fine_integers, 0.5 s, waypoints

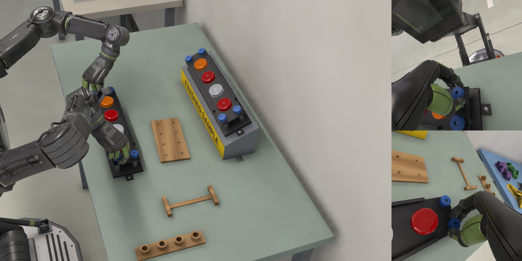R 412 -164 73, 0 0 -100, 66 -75 0, 16, tips 15 31 124, 25 61 125, 6 62 126, -10 43 56, -22 42 51. L 416 168 71, 1 -1 -100, 91 41 0, 16, tips 14 -32 124, 24 -63 125, 6 -63 125, -10 -43 56, -22 -42 51. Base. Camera 211 -1257 1261, 28 66 -70, 94 -35 5
41204,-16402,7297,-29319,-11154,-16,1572,1495,3102,12435,2459,6132,12547,613,6216,12577,-1005,4295,5579,-2196,4200,5061,41639,16760,7066,16966,26309,-33,1616,1425,-3193,12384,2369,-6280,12497,581,-6337,12478,-995,-4280,5596,-2166,-4164,5098,0,0,0

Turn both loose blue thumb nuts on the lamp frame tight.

41200,-16474,7472,-31195,3705,-44,67,1801,5090,11740,2258,5127,12146,512,5001,12074,-1017,4321,5571,-2158,4201,5053,41549,16766,7127,26697,16468,-99,197,1616,-5073,11784,2224,-5338,12188,582,-5514,12161,-1008,-4307,5577,-2099,-4079,5162,42,-61,1
